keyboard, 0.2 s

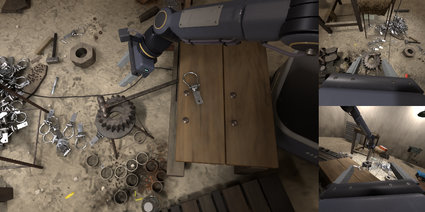R 406 495 640, -87 7 -48, -47 -39 79, 110. L -148 605 340, -68 71 -17, -15 9 98, 62. Camera 1142, -6 93 36, 100 6 0

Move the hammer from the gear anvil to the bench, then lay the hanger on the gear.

R> f1 L> a15 r3 w14 i2 q6 j3
